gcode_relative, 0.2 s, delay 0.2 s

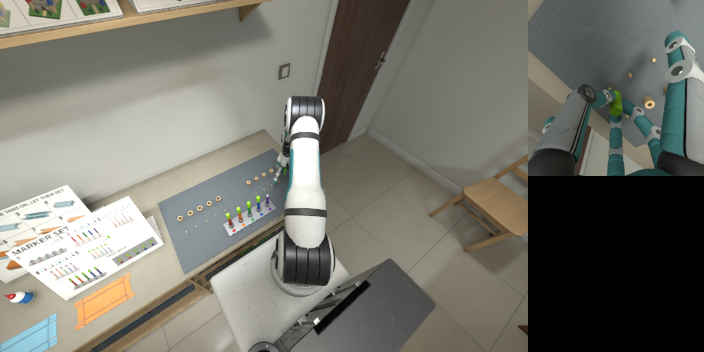R 532 -348 101, 0 0 -100, 100 0 0, 11, tips 0 -14 145, 95 -31 142, 8 11 146, -8 11 146, -100 -32 140. Base. Camera 5 143 1000, 50 -33 -80, -55 -84 0

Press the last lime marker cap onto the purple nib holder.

G91 G1 X-17.2 Y36.9 Z20.9 A0.0 B0.0 C0.0 S0.0
M100 (index) -1.1 0.5 0.3
